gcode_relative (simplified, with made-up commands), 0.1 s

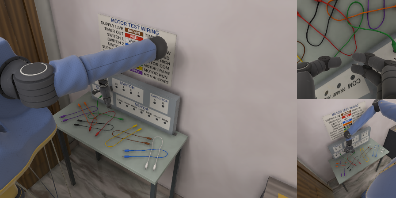R 692 -103 112, 15 -2 -99, 75 65 10, 22, tips 0 -23 158, 15 22 160, -15 21 160. Camera -417 -861 1178, 73 30 -61, 40 -91 3

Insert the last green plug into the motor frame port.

G91 G1 X1.5 Y-19.9 Z-7.5 A0.9 B-0.7 C-4.1 S22.3
